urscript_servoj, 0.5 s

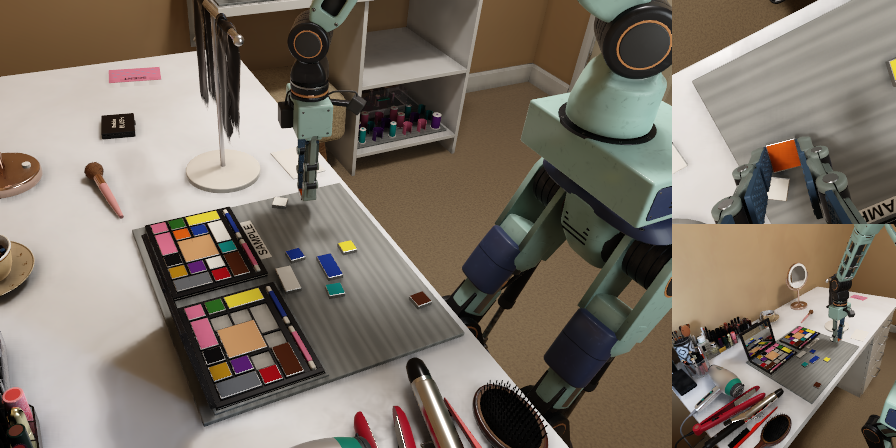R joints 35 45 2 106 -3 29 -21, 427 -267 63, 0 0 -100, 17 98 0, 26. Torso joints 367. Base. Camera 832 635 732, -37 -70 -61, -90 43 5
servoj([0.6159, 0.7863, 0.0315, 1.8468, -0.0499, 0.5096, -0.3752])
rq_move(206)
set_torso([0.367])
set_base([0.000, 0.000, 0.0000])

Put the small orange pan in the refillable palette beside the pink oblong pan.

servoj([0.3658, 0.8494, 0.0278, 1.6772, -0.0465, 0.6178, -0.2013])
rq_move(213)
